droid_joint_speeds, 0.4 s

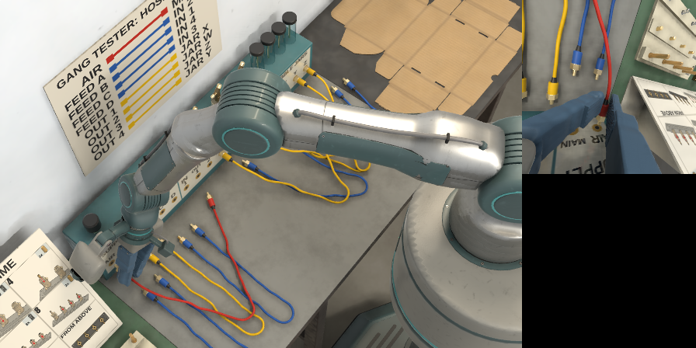R joints -29 77 73 54 27 -19, 582 410 57, 1 42 -91, 0 91 42, 10. Torso joints 414. Camera -46 659 1502, 34 -37 -87, -77 -64 -3

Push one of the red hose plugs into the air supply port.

[0.01, 0.04, -0.08, -0.07, 0.03, 0.07, 1.00, 0.000]
